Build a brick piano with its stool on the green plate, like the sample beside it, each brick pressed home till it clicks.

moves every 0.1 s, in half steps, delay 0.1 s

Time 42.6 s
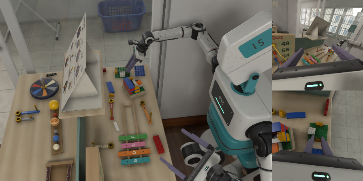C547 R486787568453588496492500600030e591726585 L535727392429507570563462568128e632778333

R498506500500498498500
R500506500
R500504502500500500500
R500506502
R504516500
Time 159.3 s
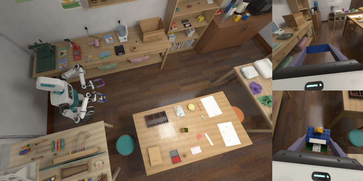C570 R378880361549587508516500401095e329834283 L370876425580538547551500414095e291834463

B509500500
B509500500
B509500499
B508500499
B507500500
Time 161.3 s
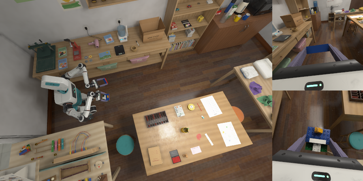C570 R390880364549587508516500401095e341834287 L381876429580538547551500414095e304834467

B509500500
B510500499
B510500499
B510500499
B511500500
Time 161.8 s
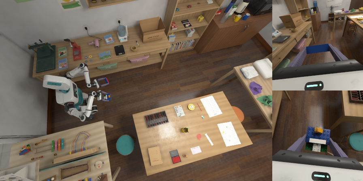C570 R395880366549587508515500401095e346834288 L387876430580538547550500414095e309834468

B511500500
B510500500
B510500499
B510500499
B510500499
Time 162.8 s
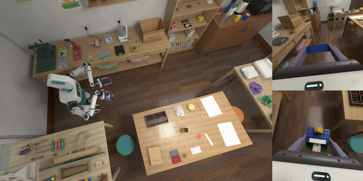C570 R404880368549587508515500401095e355834291 L397876433580538546550500413095e319834471

B505500499
B504500499
B503500500
hold
hold
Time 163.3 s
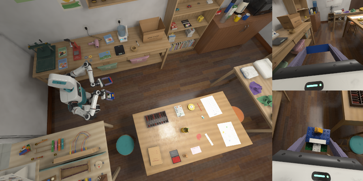C570 R406880369549587508515500401095e357834292 L399876433580538546550500413095e321834471

B501500500
B502500500
B503500500
B504500500
B505500500
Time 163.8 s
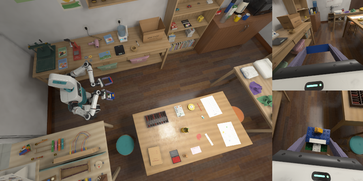C570 R407880369550587508515500401095e358834292 L400876433580538546550500413095e322834472

B507500499
B508500499
B508500500
B508500500
B509500499
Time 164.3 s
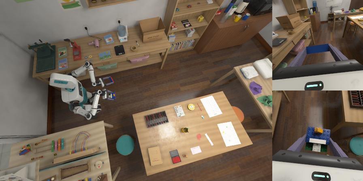C570 R411880370549587507515500401095e362834293 L404876434580538546550500413095e326834473

B510500499
B510500500
B510500500
B511500500
B511500499
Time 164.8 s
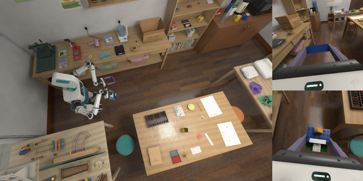C570 R416880371550587507515500401095e366834294 L409876436580538546550500413095e331834474

B510500499
B510500500
B509500500
B509500499
B508500499
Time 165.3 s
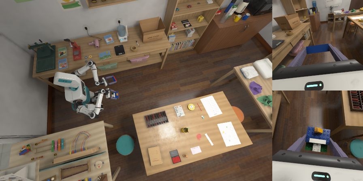C570 R422880373549587507514500401095e372834296 L414876437580538546550500413095e337834476

B507500500
B506500500
B506500500
B505500500
B503500500
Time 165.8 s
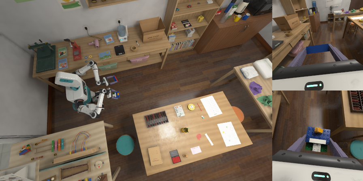C570 R425880374549587507514500401095e376834297 L418876438580538546550500413095e341834477

B502500500
hold
hold
B501500500
B502500500
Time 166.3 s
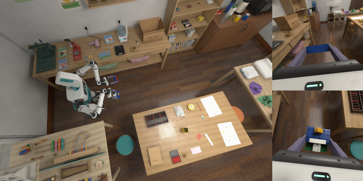C570 R426880374550587507514500401095e376834297 L418876438580538546550500413095e341834477

B504500500
B505500499
B506500499
B506500500
B507500500
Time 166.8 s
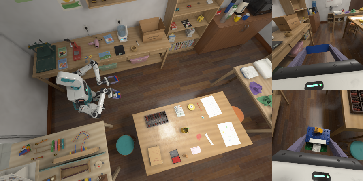C570 R428880374550587507514500401095e379834297 L421876439580538546549500413095e344834478

B508500500
B509500499
B509500499
B510500500
B510500500
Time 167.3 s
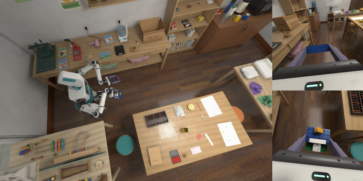C570 R433880376550587507514500401095e383834299 L426876440581538546549500413095e349834479

B510500500
B510500499
B511500499
B511500499
B510500500
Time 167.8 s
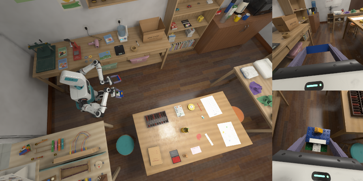C570 R439880377550587507514500401095e389834300 L432876441581538545549500413095e355834480

B510500500
B510500500
B509500499
B508500499
B508500500
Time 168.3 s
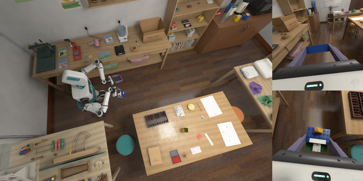C570 R443880378549587507514500401095e393834301 L436876442581538545549500413095e359834482

B507500500
B506500500
B505500500
B504500500
B503500500
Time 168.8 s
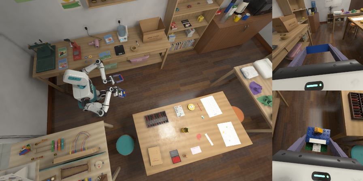C570 R447880379550587507514500401095e396834302 L440876443581538545549500413095e363834483

B502500500
hold
B501500500
hold
B502500499
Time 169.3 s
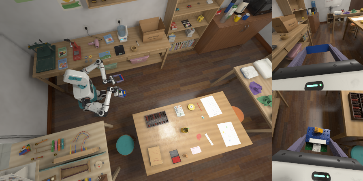C570 R447880379550587507514500401095e397834302 L440876443581538545549500413095e363834483

B504500499
B505500500
B505500500
B506500500
B507500500
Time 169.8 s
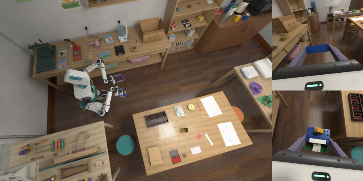C570 R450880380550587507514500401095e399834303 L443876444581538545549500413095e366834484

B508500500
B509500499
B509500499
B510500500
B510500500
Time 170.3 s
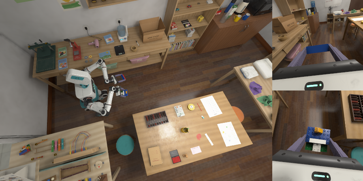C570 R454880381550587507513500401095e404834304 L448876445581538545549500413095e371834485

B510500499
B510500499
B511500500
B511500500
B510500500
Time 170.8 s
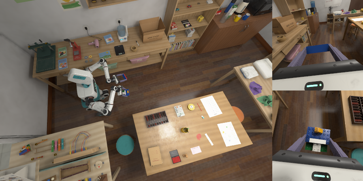C570 R460880382550587507513500401095e409834306 L453876447581538545549500413095e377834486

B510500499
B510500499
B509500500
B508500500
B508500500
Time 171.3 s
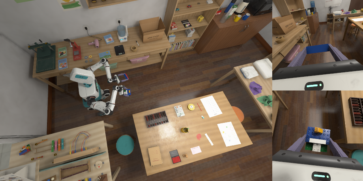C570 R465880383550587507513500401095e414834307 L458876448581538545548500413095e382834488

B507500499
B506500499
B505500500
B504500500
B503500500
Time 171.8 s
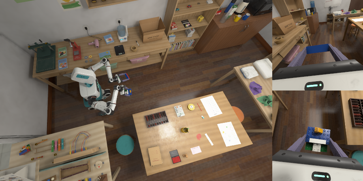C570 R468880384550587506513500401095e417834308 L461876448581538545548500412095e385834488

hold
B501500500
hold
hold
B501500500
hold
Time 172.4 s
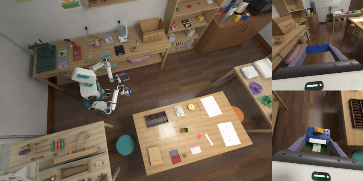C570 R468880384550587506513500401095e418834308 L462876448581538545548500412095e385834489

B502500500
B502500500
B503500500
B503500500
B503500500
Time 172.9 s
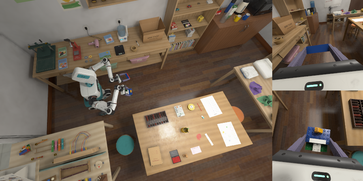C570 R470880385550587506513500401095e419834308 L463876449581538545548500412095e387834489

B503500500
B504500500
B505500499
B505500499
B505500500
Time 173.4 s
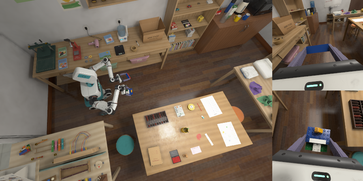C570 R472880385550587506513500401095e421834309 L465876449581538545548500412095e389834489

B505500500
B506500500
B506500500
B507500500
B507500499
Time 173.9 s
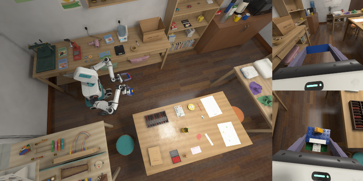C570 R475880386550587506513500401095e424834310 L468876450581538545548500412095e392834490

B507500499
B508500500
B508500500
B508500500
B509500500
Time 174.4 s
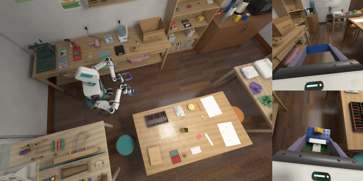C570 R479880387550587506513500401095e428834311 L473876451581538544548500412095e397834491

B509500499
B509500499
B510500500
B510500500
B510500499
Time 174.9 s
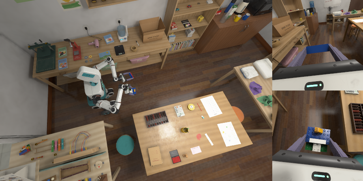C570 R484880388550587506513500401095e433834312 L478876452581538544548500412095e402834493

B511500499
B511500500
B511500500
B512500499
B512500499
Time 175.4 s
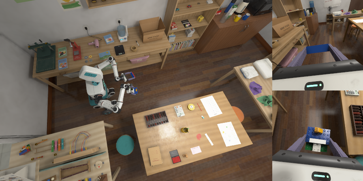C570 R489880389550587506512500401095e438834313 L483876453581538544548500412095e407834494

B512500500
B513500500
B513500499
B513500499
B513500499
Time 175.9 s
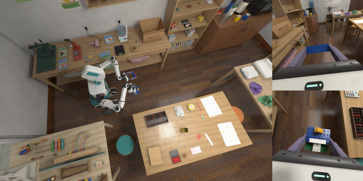C570 R496880391550587506512500401095e445834315 L490876455581538544547500412095e415834496

B514500500
B514500500
B514500499
B514500499
B514500499
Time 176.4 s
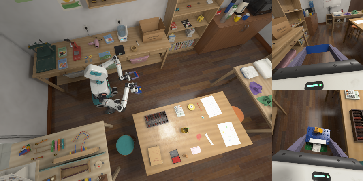C570 R503880392550587506512500401095e453834317 L498876457582538544547500412095e423834498

B515500499
B515500499
B515500500
B515500500
B516500499
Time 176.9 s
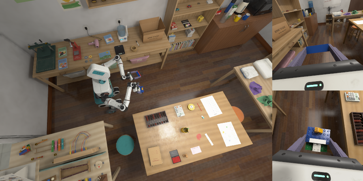C570 R511880394550587506512500401095e460834319 L506876458582538544547500412095e431834500

B516500499
B516500499
B516500499
B516500499
B517500500
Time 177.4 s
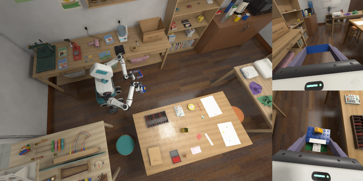C570 R520880396550587506511500401095e469834321 L515876460582538543547500412095e440834502

B517500500
B517500499
B517500499
B517500499
B517500499
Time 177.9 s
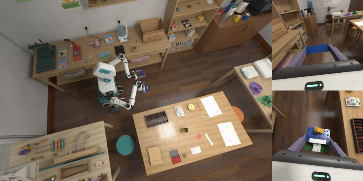C570 R528880398550587506511500401095e476834322 L523876462582538543547500411095e447834504

B517500499
B517500499
B517500499
B518500500
B518500500
